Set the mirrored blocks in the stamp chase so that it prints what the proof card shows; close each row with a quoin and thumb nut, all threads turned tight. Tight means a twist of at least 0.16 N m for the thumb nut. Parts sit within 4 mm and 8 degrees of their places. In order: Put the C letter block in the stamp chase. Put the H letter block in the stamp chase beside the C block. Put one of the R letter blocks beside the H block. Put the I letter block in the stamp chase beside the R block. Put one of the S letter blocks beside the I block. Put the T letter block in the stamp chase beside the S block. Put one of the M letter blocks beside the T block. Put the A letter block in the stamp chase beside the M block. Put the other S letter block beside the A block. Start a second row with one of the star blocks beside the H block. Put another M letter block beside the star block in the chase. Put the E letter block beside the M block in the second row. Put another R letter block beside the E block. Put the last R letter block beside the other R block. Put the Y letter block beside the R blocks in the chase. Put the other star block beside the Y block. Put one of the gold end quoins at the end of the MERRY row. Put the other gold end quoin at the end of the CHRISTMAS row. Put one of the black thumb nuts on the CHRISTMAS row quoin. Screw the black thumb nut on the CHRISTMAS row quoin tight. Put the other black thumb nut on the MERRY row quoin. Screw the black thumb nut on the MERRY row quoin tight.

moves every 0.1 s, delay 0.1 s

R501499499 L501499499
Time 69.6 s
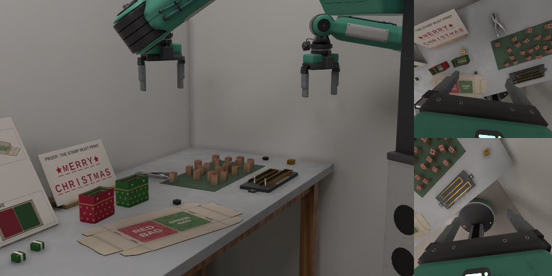C511 R591552702500600499586500552110e683509694 L468543667500600500585500552110e465497574

B500501504
B501504513
B502508525
B502512538
B502516549
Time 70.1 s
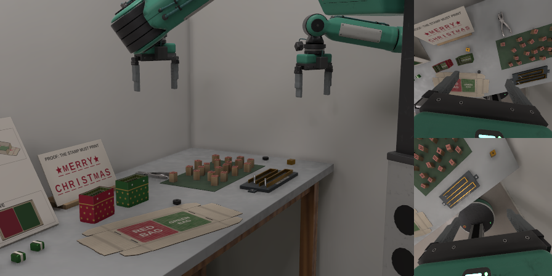C511 R583553700500600499583501556110e677509696 L462542659500600500582500557110e464497568

B503519559
B503521566
B503523572
B503525576
B503525578
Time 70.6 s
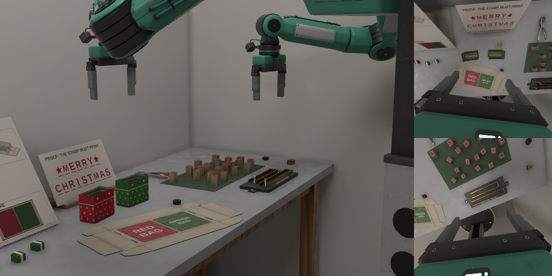C511 R545553685500600499567500574110e640509703 L437543616500600500567500575110e461497531

B503524576
B503523572
B503521567
B502519559
B502516550
